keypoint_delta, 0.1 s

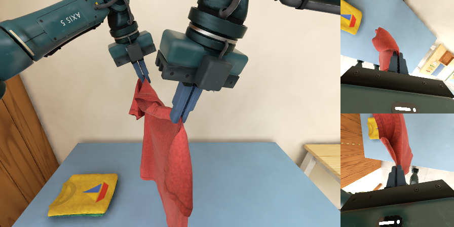R 15 131 242, -28 95 16, 92 22 33, 2. L -75 137 473, 26 94 22, 90 -32 30, 3. Base. Head 0 28. Camera 1442, 0 47 88, 100 0 0

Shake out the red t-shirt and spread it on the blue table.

R476502498499498501491498496 L487500505493504492500500497 B500500500
